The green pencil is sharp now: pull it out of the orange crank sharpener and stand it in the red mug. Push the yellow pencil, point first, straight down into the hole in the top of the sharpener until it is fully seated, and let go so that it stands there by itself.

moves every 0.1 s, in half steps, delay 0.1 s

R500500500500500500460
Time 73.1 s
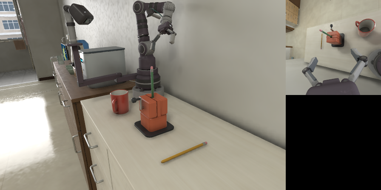C521 R518520436476577441433531568092e499479494

R496502491502496498460
R490504480507490497460
R482506466511482494460
R477508457516476491460
R473510446520472490460
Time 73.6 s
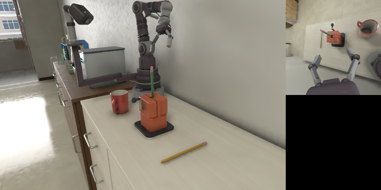C521 R516521431483581444428529564065e498479494

R471512438522468490465
R473516426525470497500
R475520414525472507500
R480520413521480520500
R486518420515486531500
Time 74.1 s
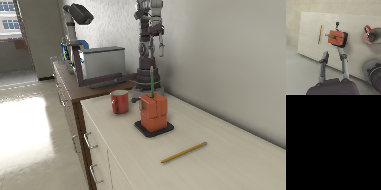C521 R511524418494590456418520553030e502478486

R494514436508490532500
R498514455505492529500
R499510473502494521500
hold
R501502494
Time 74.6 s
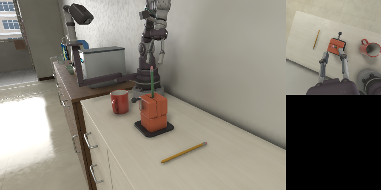C521 R510527407479590461412501548030e512481472

hold
hold
hold
R495516495
R492530488
R489542484
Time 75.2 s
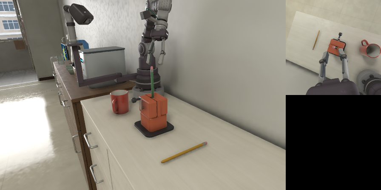C521 R510528406478589461412500548030e513481470

R489544482
R491540482
R493534484500500500470
R494522491
R497512495
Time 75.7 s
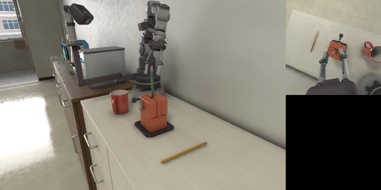C521 R508536402478589461412500548030e514483466

hold
hold
hold
hold
hold
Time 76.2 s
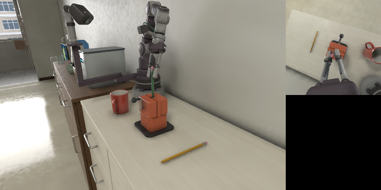C521 R507537402478589461412500548008e514483466

hold
R500484500
R500464500
R500438500
R498420500
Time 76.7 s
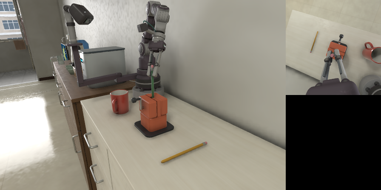C521 R507534402478589461412500548007e513483467

R491410504498508498500
R481414513499516494500
R464438528498528489500
R446468539496538487500
R432496548496546487500
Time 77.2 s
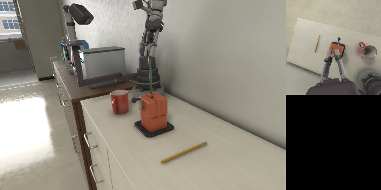C521 R505518404478590462416503554007e513482469

R425512553498550487500
R420522558500550490500
R417526562501550492500
R412526569505550495500
R408524577509550498500
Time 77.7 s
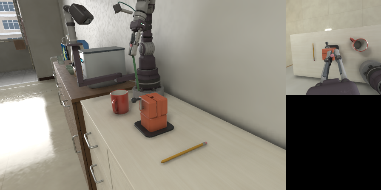C521 R488520416474591469442511581007e506479477

R405520586512548500500
R406516592516544501500
R421516585516536503500
R441516568514528503500
R464512542510516502500
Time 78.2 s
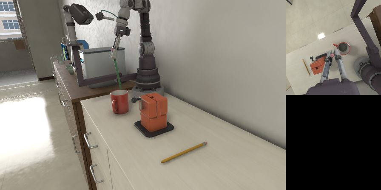C521 R469524433467593486470503595007e502478482

R482506521506508501500
hold
hold
hold
R498522500
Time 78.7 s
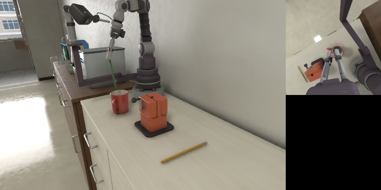C521 R466525437466594491476500597007e502478482

R496546499
R496574499
R496588499
R498592500
R498586500
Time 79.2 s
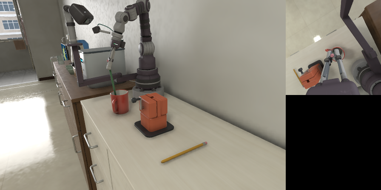C521 R465540437465593492476499597007e503479479

R498574500
R498558500498500498517
R500536500
hold
R500504500500500500500
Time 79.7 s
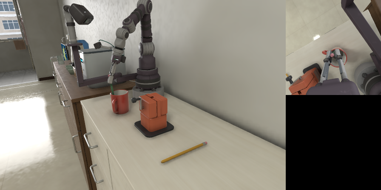C521 R465551437466594491476500597014e504480473

hold
hold
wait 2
R506474501
R516448499500498500500
R534428480498488502500
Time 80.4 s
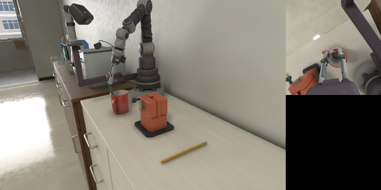C521 R465549437466594491475500597024e504479476

R553428457495476503500
R570448428491466504500
R582472407491460504524
R589496394491458506500
R592510389491458506500
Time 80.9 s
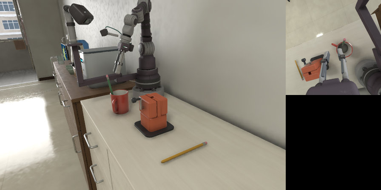C521 R475538427466592482460503592024e505479478

R592520389488458508500
R594524389488456508500
R593530391486456508500
R595536394486456510500
R595544396486456510500
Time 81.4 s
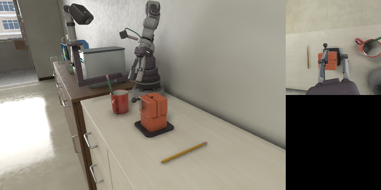C521 R494541405468589466434505575038e513483465

R594550399484454511500
R593558403484454511500
R592566407482454511500
R589576415482454511500
R584586422480452510500
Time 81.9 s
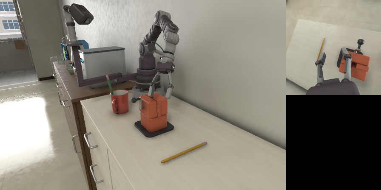C521 R513552384475582448414505551048e522496453

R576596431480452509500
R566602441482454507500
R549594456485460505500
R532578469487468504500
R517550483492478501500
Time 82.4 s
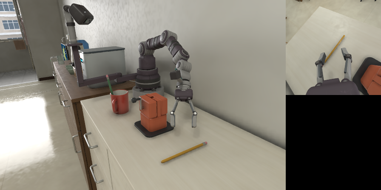C521 R529572370490572431402503518048e526518444

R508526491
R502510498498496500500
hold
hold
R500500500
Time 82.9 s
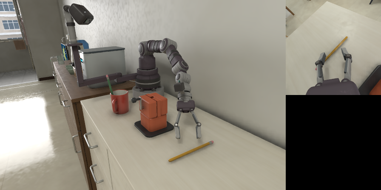C521 R531577368495570429401504511048e526521443

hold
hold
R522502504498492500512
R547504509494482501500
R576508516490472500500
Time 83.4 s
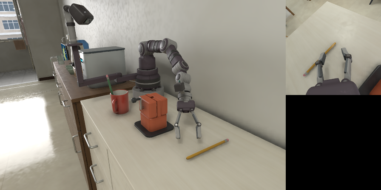C521 R531577368495570429401504510048e526521443

R594512520488466500500
R592512519488466500500
R578510517490472500500
R549504511492482499500
R525502507496490499500
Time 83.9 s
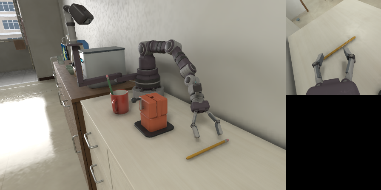C521 R548579372511564424401503489060e532523446

R508500501
hold
hold
hold
R500500500
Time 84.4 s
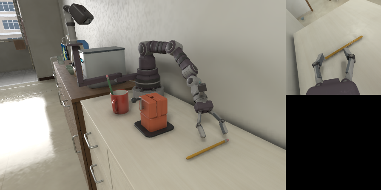C521 R551579372514563423401503484060e533523447

R501504496
R502508488502500502500
R501516482503498505500
R498520479
R491524482504498503500
R486524485504498501500
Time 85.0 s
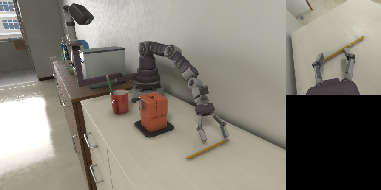C521 R551582369514564424401502483060e530531445

R481522490
R477516494506502501500
R470510498510506502500
R463506501516512501500
R456504508522516502500
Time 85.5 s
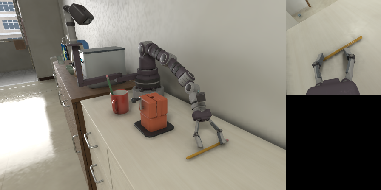C521 R547585368513567427401502484060e526535444

R453502514526522503500
R449500521526528501500
R450500527526534501500
R456500530524538500500
R464500532520538500500
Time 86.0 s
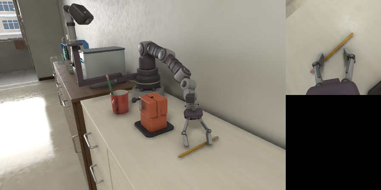C521 R538585371501578438400502501060e524530442

R475500526514532499500
R485500517
hold
hold
hold
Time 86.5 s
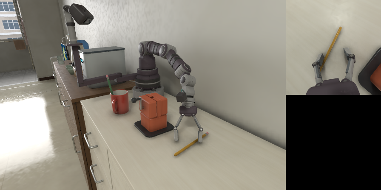C521 R532585375491584447402502520060e525526442

hold
R497500504500510500500
R496500511502520502500
R495500517504530503500
R494500521506532503500
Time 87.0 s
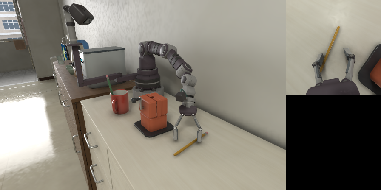C521 R532585376487584448404501527060e526526443

R494498521504532501500
R494494519504528499500
R495494513502518498500
hold
hold
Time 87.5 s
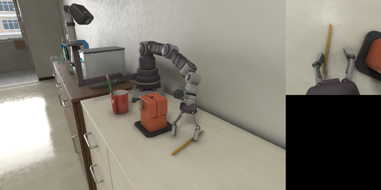C521 R531585380477586454411500545060e528526444

R500500500500500500460
R500500500500500500460
R500500500500500500460
R500500500500500500460
R500500500500500500460
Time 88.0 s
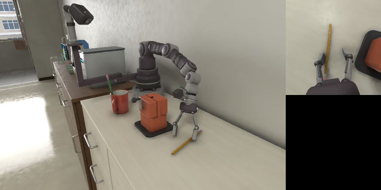C521 R531585380477586454411500545048e528526444

R500500500500500500460
R500500500500500500464
hold
hold
hold
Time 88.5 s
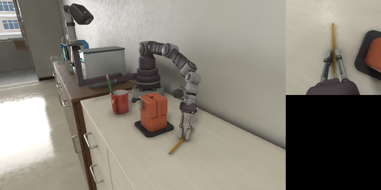C521 R531585380477586454411500545009e528526444

hold
hold
hold
hold
R498484502501508496500
R495464503502516488500
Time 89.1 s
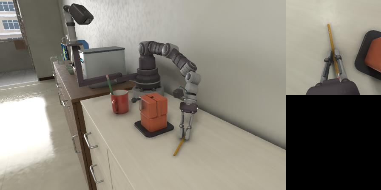C521 R531584380477586454411500545007e528525444

R490442508500524480500
R489430514497530473500
R487424518494532468500
R484424521490534466500
R481428523490536466500
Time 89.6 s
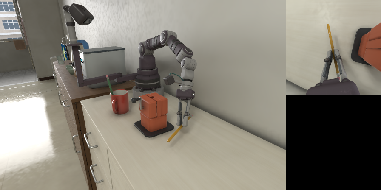C521 R528570383485588456424518563007e525509446

R483432523490536466500
R483434523490536466500e460430529
R483434525490534466500e457436533
R481436527490534468500
R481438527490534468500
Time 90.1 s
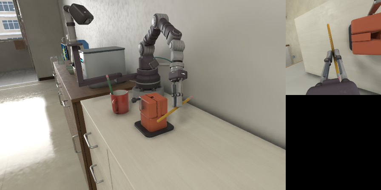C521 R525556388495588452449539577007e517494453

R479440527490536466500
R478440529490536466500
R478442529492536466500
R478444529494534464500
R478448529496534465500
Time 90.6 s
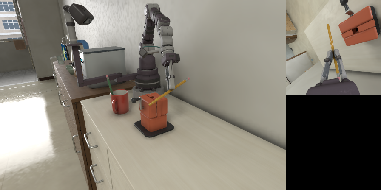C521 R521545393502585447478553582007e512486460

R478452529497534463500
R478456529499532463500
R479460527499532461500
R479464525501530460500
R480470521504528458500
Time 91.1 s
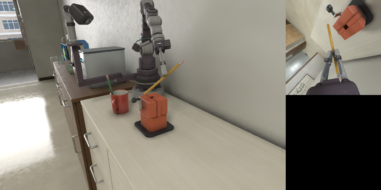C521 R516535399512582443513555582007e506481470

R480474519504526458500
R481478517504526458500
R483482513504526458500
R484486511504526458500
R484492509502524456500
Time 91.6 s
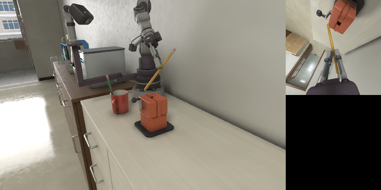C521 R512530403525577442544544578007e503479475

R484494507502524456500
R487496506500524455500
R487500504500524457500
R487504502497526459500
R488508500497526461500
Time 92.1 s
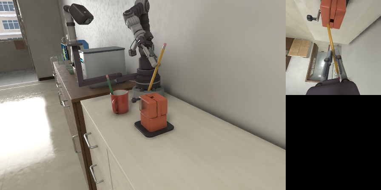C521 R509529404538568437569525568007e501479475

R492512499494524466500
R494514499495520475500
R496510499
R498506500497506493500
hold
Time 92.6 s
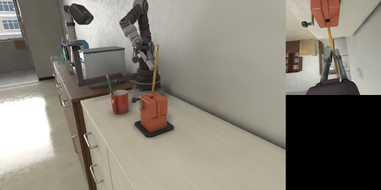C521 R508531404541558429581512557007e500480474

R500500500
hold
hold
R494504501499500494500
R487508502501500486500
R483514503499500482500
